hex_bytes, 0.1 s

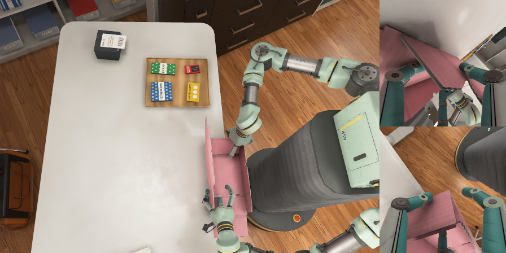R 296 1216 385, -1 100 -6, 60 -4 -80, 75, tips 0 -31 147, 44 25 147, -47 27 146. L 209 1189 162, -3 52 85, -97 -21 9, 75, tips 0 46 146, 39 -23 147, -39 -23 147. Base. Camera 2100, 7 93 36, 100 -8 0

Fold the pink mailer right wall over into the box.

8327F97F57D27E97B67FF80081580080080080080080080080080080080080080059E800800800800800800800800800800800800
